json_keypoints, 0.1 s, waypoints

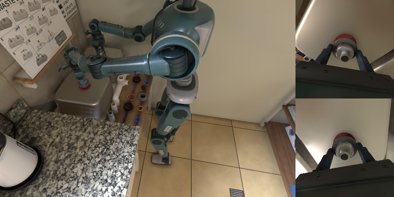R 577 -270 176, -1 1 -100, -5 -100 -1, 66. L 580 50 177, -1 -2 -100, 50 -87 1, 66. Base. Camera 73 738 927, 9 -64 -77, -99 -16 2
{"right": {"points": [578.6, -270.9, 296.4, 579.6, -227.2, 176.7, 575.2, -313.0, 176.2]}, "left": {"points": [581.3, 52.1, 296.7, 601.1, 13.0, 177.0, 558.3, 87.6, 176.4]}, "base": [0.0, 0.0, 0.000]}

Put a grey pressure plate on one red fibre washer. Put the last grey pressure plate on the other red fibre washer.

{"right": {"points": [578.1, -271.5, 276.4, 579.1, -233.3, 156.9, 575.7, -306.9, 156.0]}, "left": {"points": [581.1, 52.1, 276.7, 598.2, 18.5, 157.0, 561.1, 82.0, 156.5]}, "base": [-0.2, 0.0, 0.000]}
